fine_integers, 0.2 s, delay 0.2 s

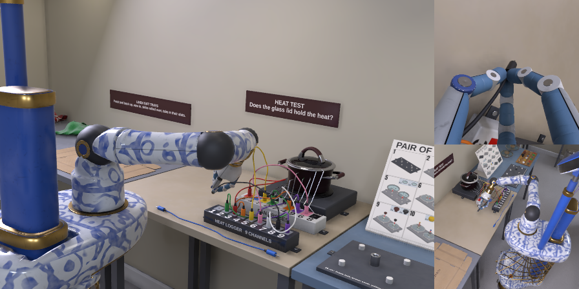R 485 -132 60, 28 53 -80, 96 -7 29, 1, tips 0 -9 147, 7 5 146, -8 5 147. Base. Camera -832 -868 590, 84 48 -24, 50 -87 4
48546,-13187,5967,-19743,-20126,-8979,122,0,-880,14704,651,490,14570,-764,454,14710,0,0,0

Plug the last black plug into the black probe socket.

48503,-14497,15692,-20904,-19429,-7544,0,0,-277,14428,-340,-215,13932,-198,382,14500,-4,-23,-2
